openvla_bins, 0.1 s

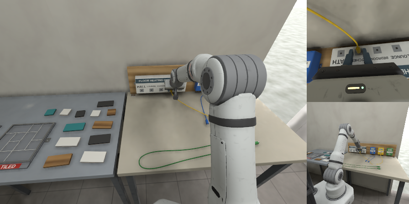R 118 -80 855, -3 20 98, -100 2 -3, 29. Base. Head 14 40. Camera 558, 0 -77 -64

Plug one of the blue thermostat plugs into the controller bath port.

129 128 118 126 139 137 67 128 128 128 128 128
